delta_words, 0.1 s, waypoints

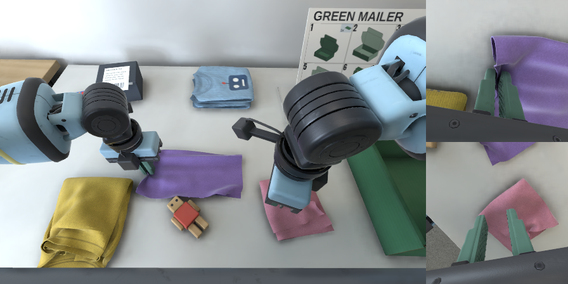R 114 366 151, 0 100 4, 34 -4 94, 26. L -162 462 248, 9 100 0, 100 -9 -1, 7. Base. Head 0 54. Camera 1257, 0 81 58, 100 0 0

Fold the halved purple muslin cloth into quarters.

R right 0 ccw 1 L right 2 down 2 tipaway 0 open 1 B500500500
